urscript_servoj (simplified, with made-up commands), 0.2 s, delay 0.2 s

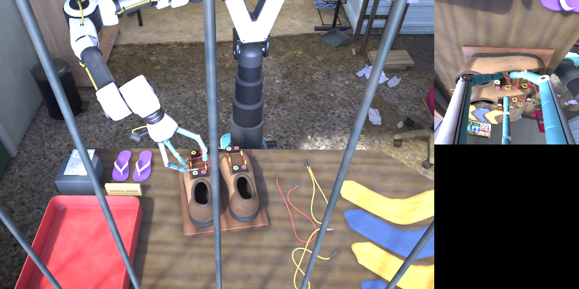R joints 89 72 -102 94 -74 64 45, 515 -309 937, 9 34 -94, -88 47 8, 47, tips 0 -15 199, 13 8 199, -51 30 199. Torso joints 404. Base. Camera 1298 -305 1835, -69 8 -72, 14 99 -2
servoj([1.5457, 1.2601, -1.7808, 1.6342, -1.2906, 1.1197, 0.7825])
rq_move(186)
set_thumb([0.000, -0.015, 0.199])
set_index([0.013, 0.008, 0.199])
set_middle([-0.051, 0.030, 0.199])
set_torso([0.404])
set_base([0.000, 0.000, 0.0000])

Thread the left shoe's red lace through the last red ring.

servoj([1.5563, 1.2238, -1.7864, 1.6227, -1.3094, 1.1570, 0.7116])
set_thumb([0.000, -0.016, 0.199])
set_middle([-0.052, 0.030, 0.199])
set_torso([0.398])
set_base([0.000, 0.000, 0.0001])
